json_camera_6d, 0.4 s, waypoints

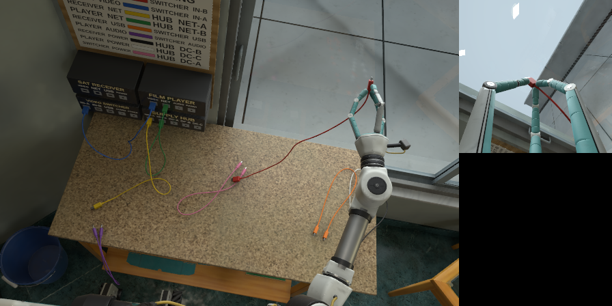R 399 -172 1102, 10 -92 38, -11 37 92, 13, tips 0 -22 200, 8 3 200, -7 5 200. Base. Camera 1419, 8 -44 -89
{"arm": {"position": [0.399, -0.172, 1.102], "rotation": [0.989, 0.136, 0.062, -0.109, 0.372, 0.922], "gripper": 0.013, "thumb": [0.000, -0.022, 0.200], "index": [0.008, 0.003, 0.200], "middle": [-0.007, 0.005, 0.200]}, "base": [0.000, 0.000, 0.000]}

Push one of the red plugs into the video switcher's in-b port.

{"arm": {"position": [0.422, -0.169, 1.105], "rotation": [0.986, 0.160, 0.052, -0.108, 0.372, 0.922], "gripper": 0.009, "thumb": [0.000, -0.022, 0.200], "index": [-0.005, 0.001, 0.196], "middle": [0.005, 0.003, 0.196]}, "base": [0.000, 0.000, 0.000]}
